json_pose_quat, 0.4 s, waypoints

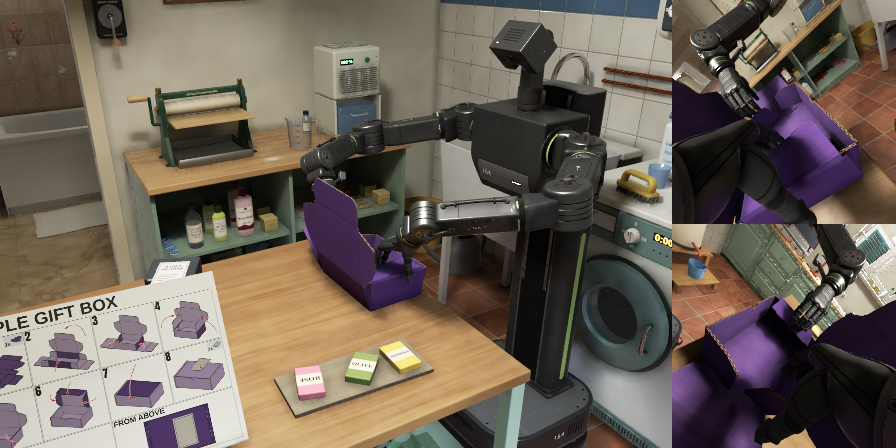R 601 -112 95, 9 0 -100, -1 100 0, 67, tips 13 -3 105, 18 74 105, 3 78 105, -10 80 102, -23 77 91. L 561 107 81, 1 -7 -100, -10 99 -7, 81, tips 13 11 103, 18 -89 104, 4 -89 105, -10 -90 102, -23 -86 87. Base. Camera 1286 1137 765, -44 -80 -41, -87 49 -3
{"right": {"position": [0.601, -0.112, 0.095], "rotation": [0.043, -0.003, 0.999, 0.001], "gripper": 0.067, "thumb": [0.013, -0.003, 0.105], "index": [0.018, 0.074, 0.105], "middle": [0.003, 0.078, 0.105], "ring": [-0.010, 0.080, 0.102], "little": [-0.023, 0.077, 0.091]}, "left": {"position": [0.561, 0.107, 0.081], "rotation": [0.001, -0.052, 0.998, -0.034], "gripper": 0.081, "thumb": [0.013, 0.011, 0.103], "index": [0.018, -0.089, 0.104], "middle": [0.004, -0.089, 0.105], "ring": [-0.010, -0.090, 0.102], "little": [-0.023, -0.086, 0.087]}, "base": [0.000, 0.000, 0.000]}

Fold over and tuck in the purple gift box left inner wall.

{"right": {"position": [0.604, -0.108, 0.071], "rotation": [0.046, 0.002, 0.999, 0.002], "gripper": 0.053, "thumb": [0.013, 0.003, 0.105], "index": [0.018, 0.066, 0.105], "middle": [0.003, 0.070, 0.105], "ring": [-0.010, 0.073, 0.102], "little": [-0.023, 0.065, 0.092]}, "left": {"rotation": [0.001, -0.048, 0.998, -0.038], "thumb": [0.012, 0.011, 0.103], "middle": [0.004, -0.088, 0.105], "little": [-0.023, -0.087, 0.086]}}
